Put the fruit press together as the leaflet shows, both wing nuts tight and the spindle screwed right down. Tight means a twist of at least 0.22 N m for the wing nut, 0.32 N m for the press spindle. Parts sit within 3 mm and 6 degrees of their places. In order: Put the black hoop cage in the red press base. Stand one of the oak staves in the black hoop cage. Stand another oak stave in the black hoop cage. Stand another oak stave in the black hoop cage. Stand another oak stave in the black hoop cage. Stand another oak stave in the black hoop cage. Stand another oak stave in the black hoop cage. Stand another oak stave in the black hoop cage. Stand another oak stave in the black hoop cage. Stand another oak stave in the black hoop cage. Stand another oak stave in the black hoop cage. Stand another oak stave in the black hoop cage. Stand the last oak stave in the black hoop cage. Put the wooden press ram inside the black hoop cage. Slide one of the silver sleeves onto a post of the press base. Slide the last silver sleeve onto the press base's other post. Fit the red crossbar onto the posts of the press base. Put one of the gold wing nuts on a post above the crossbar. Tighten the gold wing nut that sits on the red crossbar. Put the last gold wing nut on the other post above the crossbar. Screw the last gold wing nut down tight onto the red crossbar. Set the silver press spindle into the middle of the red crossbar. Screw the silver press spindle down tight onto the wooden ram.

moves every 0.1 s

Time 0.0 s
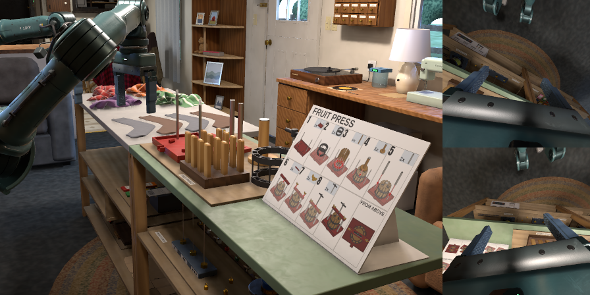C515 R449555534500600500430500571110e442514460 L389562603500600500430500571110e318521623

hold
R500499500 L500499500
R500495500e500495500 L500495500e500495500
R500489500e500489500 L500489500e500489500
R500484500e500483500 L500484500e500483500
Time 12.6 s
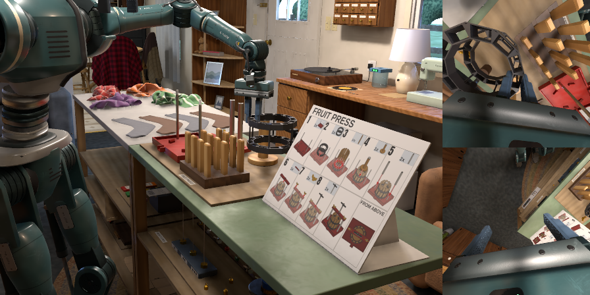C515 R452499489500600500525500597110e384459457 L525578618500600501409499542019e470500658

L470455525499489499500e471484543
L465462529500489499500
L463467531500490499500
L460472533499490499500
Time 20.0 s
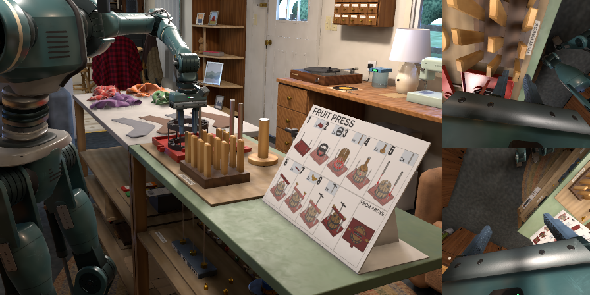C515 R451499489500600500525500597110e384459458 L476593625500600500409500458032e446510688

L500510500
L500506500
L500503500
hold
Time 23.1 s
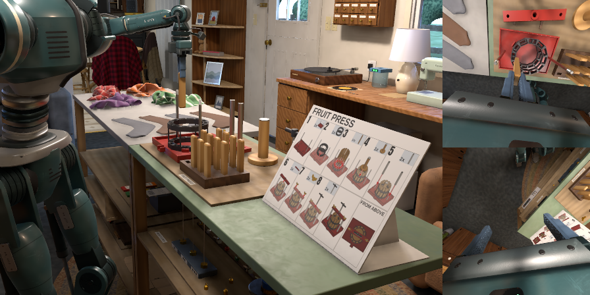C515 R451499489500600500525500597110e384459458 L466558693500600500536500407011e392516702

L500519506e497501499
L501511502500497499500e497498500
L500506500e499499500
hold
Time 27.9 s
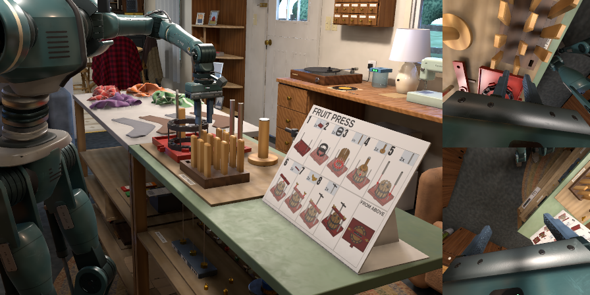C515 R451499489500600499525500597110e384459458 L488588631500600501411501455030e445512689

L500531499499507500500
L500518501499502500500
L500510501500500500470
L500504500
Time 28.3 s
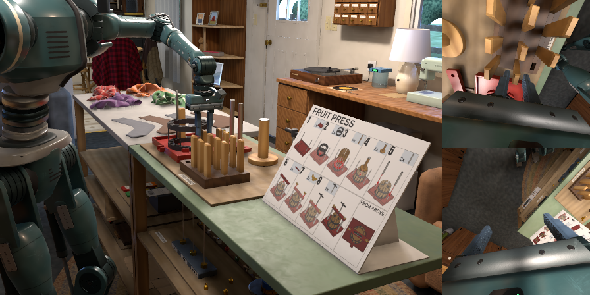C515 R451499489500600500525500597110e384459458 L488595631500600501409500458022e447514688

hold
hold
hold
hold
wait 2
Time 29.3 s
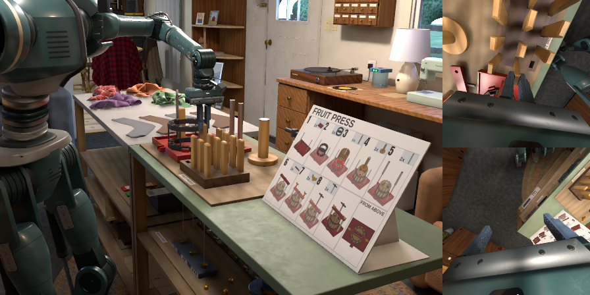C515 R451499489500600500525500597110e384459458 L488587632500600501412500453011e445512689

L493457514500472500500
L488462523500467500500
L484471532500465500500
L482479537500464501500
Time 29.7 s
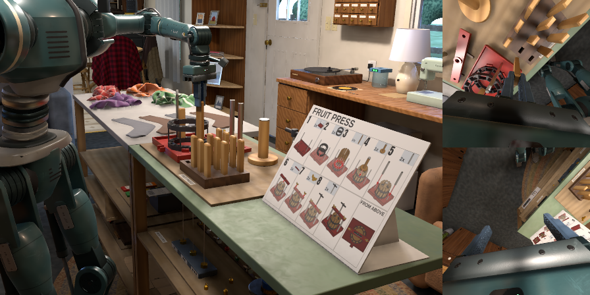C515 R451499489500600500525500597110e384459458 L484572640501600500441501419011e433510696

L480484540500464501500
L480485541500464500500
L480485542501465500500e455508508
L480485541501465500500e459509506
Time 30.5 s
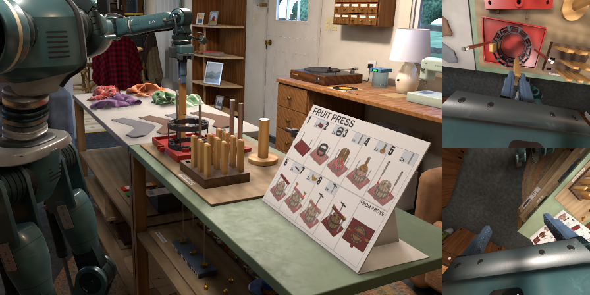C515 R451499489500600500525500597110e384459458 L467559675500600499542499409011e398516702

L481492539501466500500e471498497
L483499535500469500500e475495496
L488510524500474500500e480496497
L494519511501482500500e489500498
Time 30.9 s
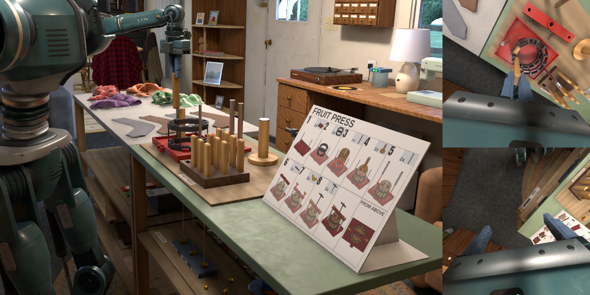C515 R451499489500600499525500597110e384458457 L460558689501600500577499437011e387516701

L498518503501490500500
L501509500500497500500
L500504500
hold
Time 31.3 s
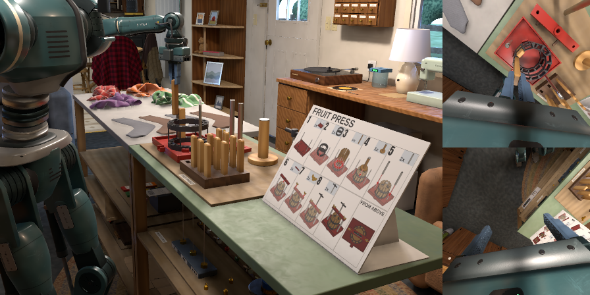C515 R451499489500600500525500597110e384459458 L459563690500600500583500443011e386516701

hold
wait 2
L499506499
L499512499499500500500
L498516499
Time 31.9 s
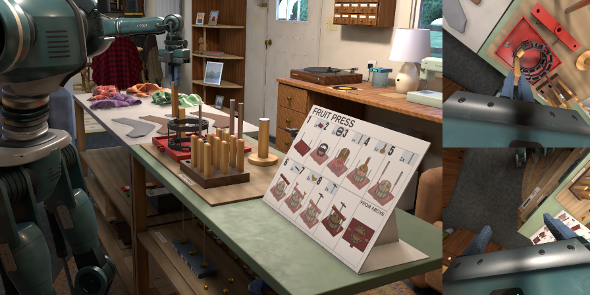C515 R451499489500600500525500597110e384459458 L459566690500600500582500443011e386516701

L499519500
L499525500
L500531500e501502500
L501534500e504504500
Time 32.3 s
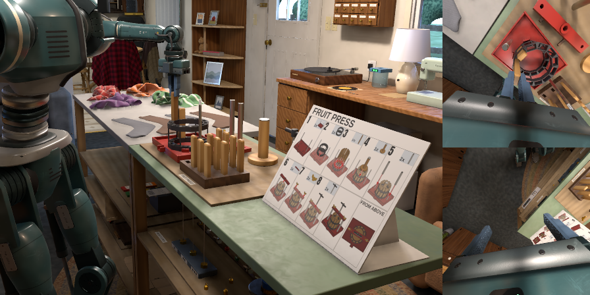C515 R451499489500600500525500597110e384459457 L459576689500600499582500443011e385516701

L501533500
L500528500
L500522500
L500514500
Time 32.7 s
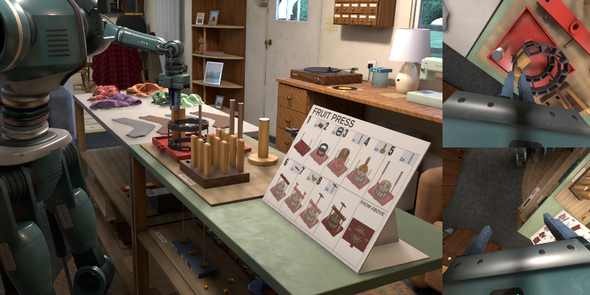C515 R451499489500600500525500597110e384458457 L459588689500600500582500443011e387516701

L500509500
hold
hold
hold
L500500500500500500513
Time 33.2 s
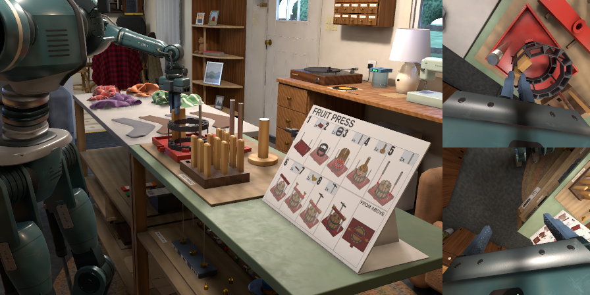C515 R451499489500600500525500597110e384458457 L459591689500600500582500443011e388516701

hold
hold
hold
L500495500
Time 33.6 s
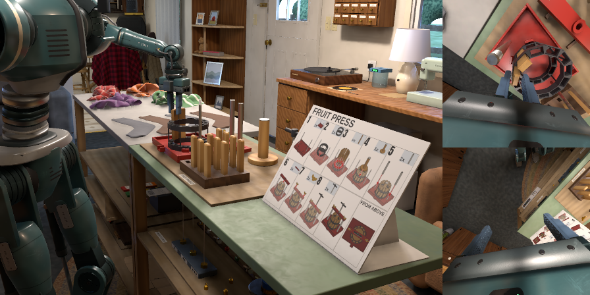C515 R451499489500600500525500597110e384458457 L459591689500600500582500443024e388516701

L500487500
L501474498500508500506e496503499
L504460496500520500500e497501500
L510455488500530500500e507498502
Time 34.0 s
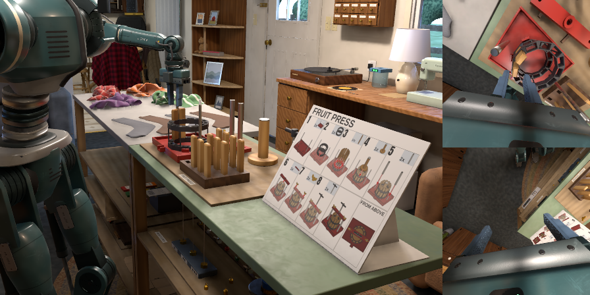C515 R451499489500600500525500597110e384459458 L460580689500600500574499433030e386516701

L518460477500534501500e523496504
L526472467500536501500e536496505
L532485461500537500500e547495503
L534495458500537500500
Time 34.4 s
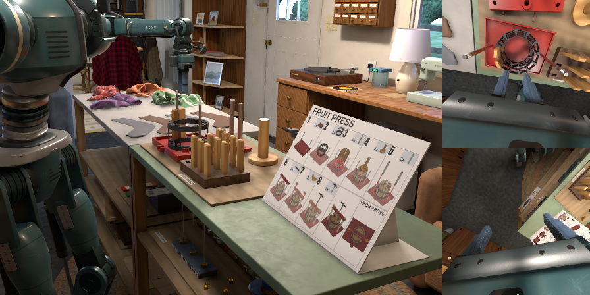C515 R451499489500600500525500597110e384459458 L469568676500600500532500405030e400514703

L535498457500536500500
L535499457500535500500
L535499457499536500500
L534502457499536500500
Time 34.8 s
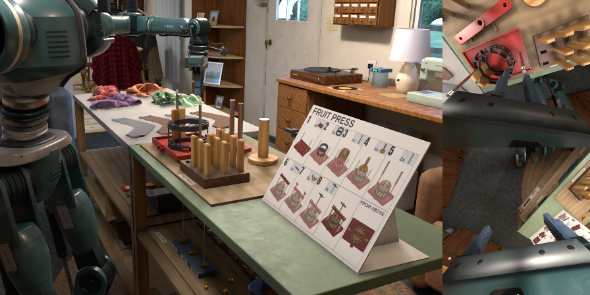C515 R451499489500600499525500597110e384459458 L484567658499600500480500402030e422511700

L533507458500536499500
L531516461500536499500
L527528467500536500500
L520539475499535500500e531504483
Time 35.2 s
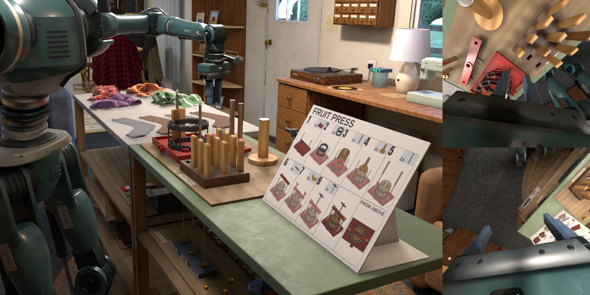C515 R451499489500600499525500597110e384459458 L497573642499600501433500426030e442510691

L512547484499534499500e521506486
L506544493499527499500
L502536498500515499500
L500525500500505499500
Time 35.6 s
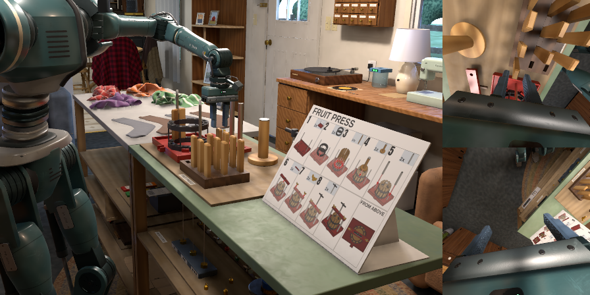C515 R451499489500600499525500597110e384459457 L500591637500600501410500456030e449513686

L500515501
L500507501500500500470
hold
hold
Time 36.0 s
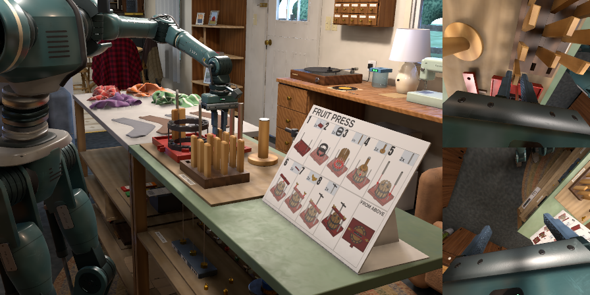C515 R451499489500600500525500597110e384459457 L500595637500600501410500457015e449515685

hold
hold
hold
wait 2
L500490500
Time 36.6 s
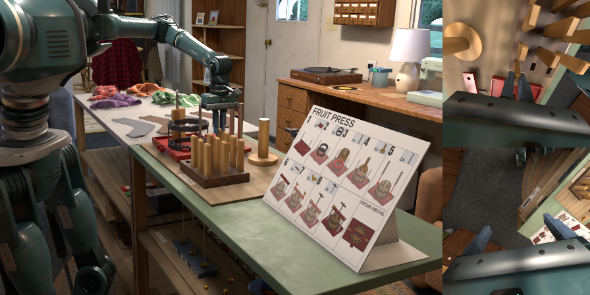C515 R451499489500600500525500597110e384459457 L500595637500600501410500457011e449515685

L500479501500499500500
L499463502500494499500
L498452506500489500500
L494449515500484500500
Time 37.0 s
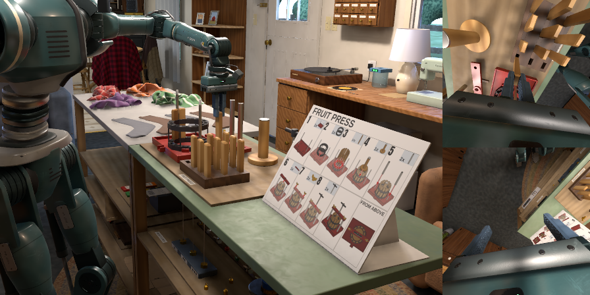C515 R451499489500600500525500597110e384459457 L500578639501600500415501447011e446511688

L488454525500481501500
L483464537500479500500
L480474544500479500500
L478482549500480501500
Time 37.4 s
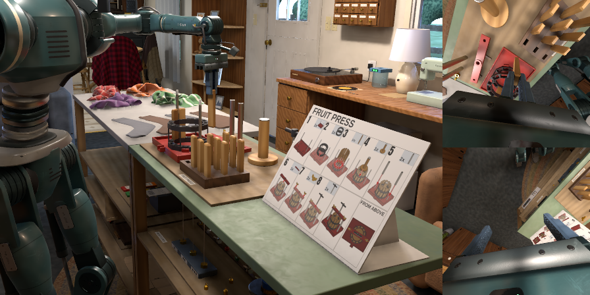C515 R451499489500600500525500597110e384459457 L492564655501600500434501425011e432510696

L478485550500480501500
L477487550501480500500
L477486550501480500500e462508507
L477486550501480500500e464510505
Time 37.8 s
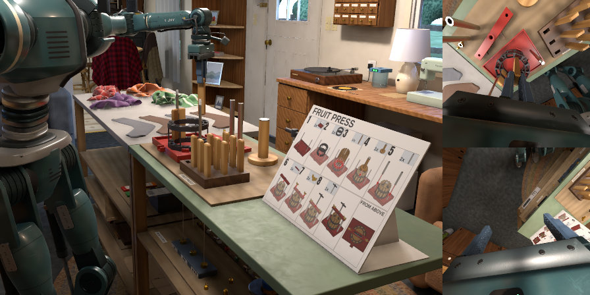C515 R451499489500600500525500597110e384459458 L483558676501600500459500409011e415512701

L478487549500479500500e468510503
L479492546500480500500
L481499542500482501500
L487511528501486501500
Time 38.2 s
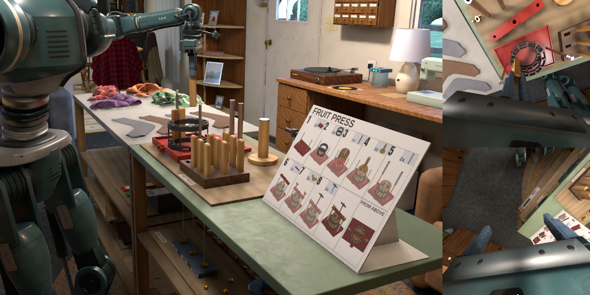C515 R451499489500600500525500597110e384459458 L475556695500600500486500401011e403515703

L494520514501491500500
L499519504501495500500
L500511501
hold
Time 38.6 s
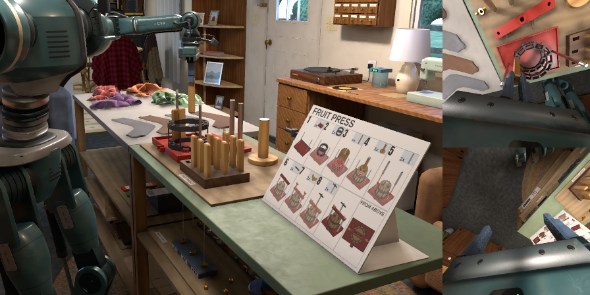C515 R451499489500600500525500597110e384459458 L474563697500600501492501400011e400515703

hold
hold
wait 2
L499506499499500500500
L499512498
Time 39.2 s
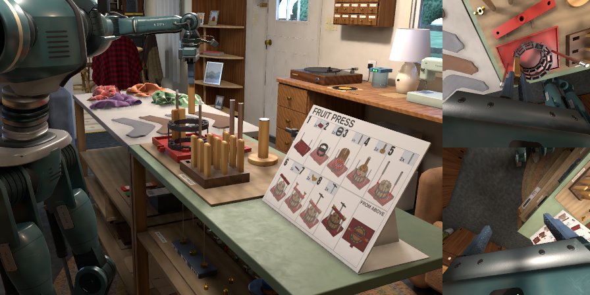C515 R451499489500600500525500597110e384459458 L474565696500600500492500400011e400515703

L499517499499500501500
L500519499e499502500
L500525499e499502500
L500531500e499501500
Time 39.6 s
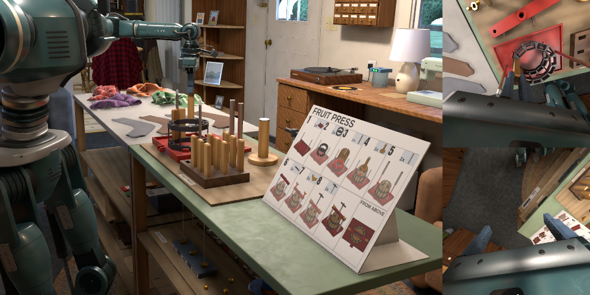C515 R451499489500600500525500597110e384459458 L474574696499600499492499400011e400515703

L500534500e502500500
L500533500e504500500
L500528500e504500500
L500522500
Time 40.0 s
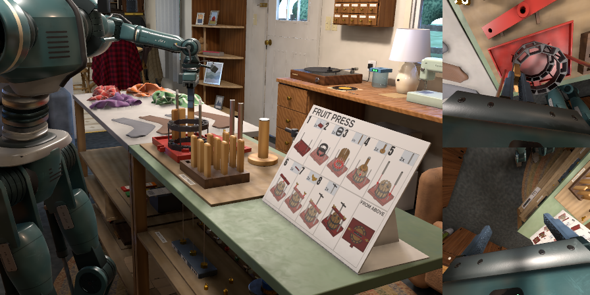C515 R451499489500600500525500597110e384459458 L474587696499600499492499400011e401515703

L500515500
L500509500
hold
hold
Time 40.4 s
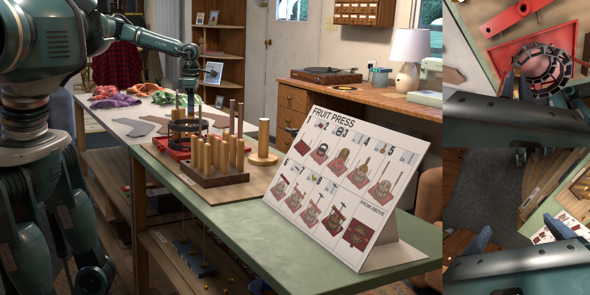C515 R451499489500600500525500597110e384459458 L473590696499600500492499400011e402515703

hold
L500500500500500500513
hold
hold
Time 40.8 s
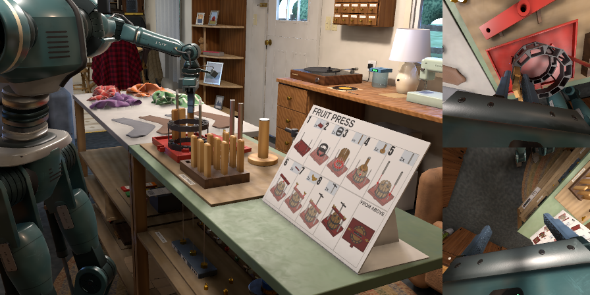C515 R451499489500600500525500597110e384459458 L474590696499600500492499400024e402515703

hold
L500495500
L500486500
L500476495500504500506
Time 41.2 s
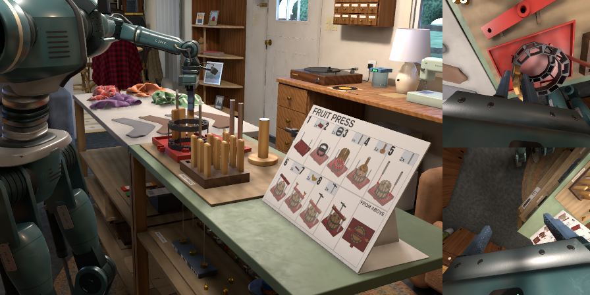C515 R451499489500600500525500597110e384459458 L474586696499600500492499400025e402515703

L499469487500509500500
L498473473500514500500
L497487458500517500500e502501500
L498499447500518500500e511501500
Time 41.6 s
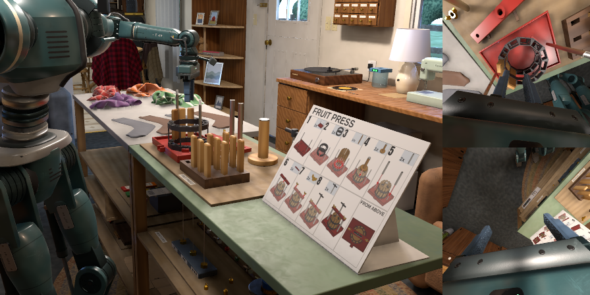C515 R451499489500600500525500597110e384459458 L472578683500600500471500404030e401515703

L499503443500518500500e518499500
L500503443500518500500
L502503443500518500500
L504503443499518500500
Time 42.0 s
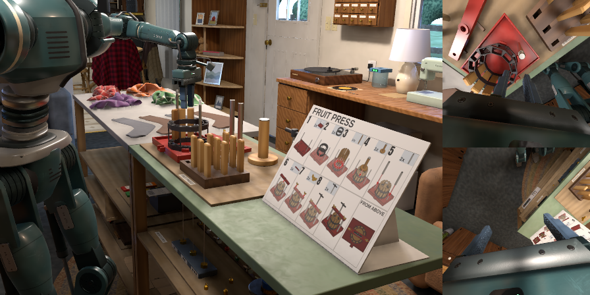C515 R451499489500600500525500597110e384459458 L473579659500600501447501415030e411513702

L505503444499518501500
L507503444499518500500
L509503444499518500500
Re500499500 L511503445499518500500e555492477
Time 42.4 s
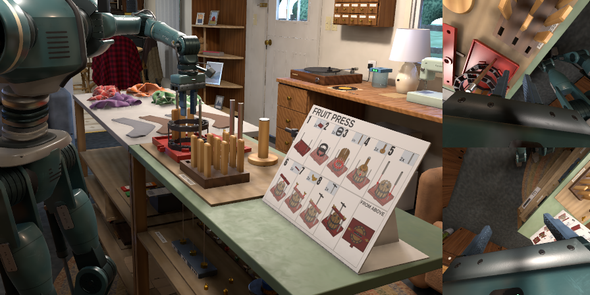C515 R451499489500600499525501597110e384459458 L476580635500600500426500432030e431511697

L513503445500518500500
L513509451500518499500
L511520458499517500500
L507527473499513500500
